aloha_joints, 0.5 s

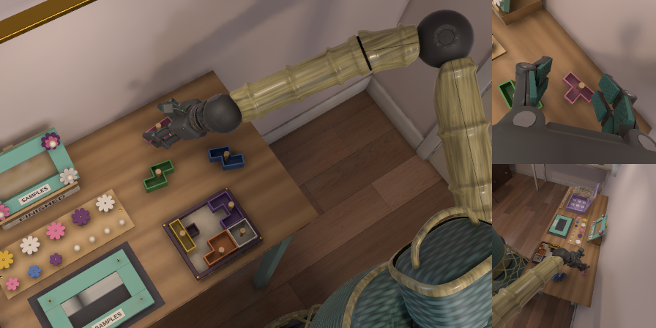R joints 118 9 63 105 72 37 64, 721 272 108, 45 48 -75, 74 -68 1, 75. Torso joints 506. Camera 19 475 1532, 34 -23 -91, -37 -92 10
[2.051, 0.158, 1.108, 1.831, 1.255, 0.640, 1.122, 0.67, 0.506]

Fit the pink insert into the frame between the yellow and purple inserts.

[2.009, 0.142, 1.084, 1.775, 1.202, 0.654, 1.186, 0.67, 0.506]
